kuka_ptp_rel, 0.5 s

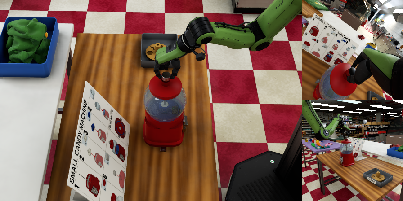R joints 12 17 113 -91 29, 516 -280 325, 0 0 -100, 89 -46 0, 15, tips 14 26 125, 16 67 125, 6 44 69, -10 42 61. Torso joints 897. Base. Camera 991 616 1406, -27 -58 -77, -91 41 1

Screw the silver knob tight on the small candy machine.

PTP_REL {A1 0.01, A2 0.04, A3 -0.07, A4 0.05, A5 0.02}
GRIP(20.9)
SET_thumb({thumb_x -0.5, thumb_y -13.9, thumb_z 2.4})
SET_index({index_x -1.7, index_y 13.8, index_z 2.4})
